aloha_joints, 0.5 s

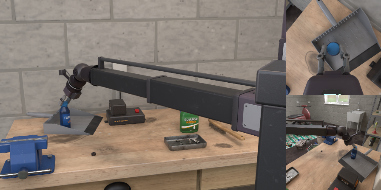R joints -76 290 294 9 -50 167, 314 1160 128, 4 65 -76, 100 -7 0, 29. Torso joints 656. Camera -684 105 524, 81 52 -25, 54 -84 -1
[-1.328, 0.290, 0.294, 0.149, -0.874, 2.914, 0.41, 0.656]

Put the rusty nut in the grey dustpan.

[-1.329, 0.290, 0.294, 0.149, -0.874, 2.914, 0.76, 0.656]
